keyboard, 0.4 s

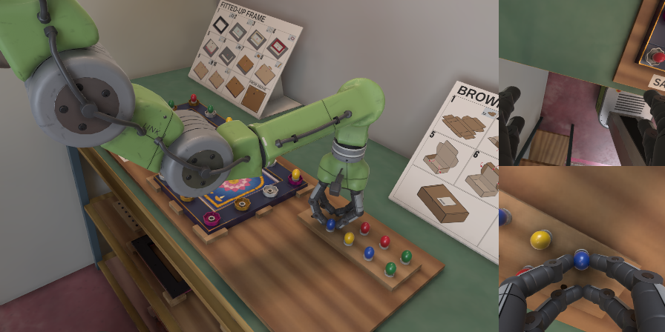R 198 536 622, 0 100 0, -93 0 37, 13, tips 19 -14 146, 18 15 146, -18 7 143, -18 -6 144. L -475 416 1041, 0 100 0, 80 0 -60, 126, tips 18 74 147, 18 -74 147, -18 -74 147, -18 74 147. Base. Camera 584, 3 56 83, 100 -5 0

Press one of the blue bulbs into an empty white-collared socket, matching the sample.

R> a1 r17 x13 middle 0 -1 0 ring 0 1 0
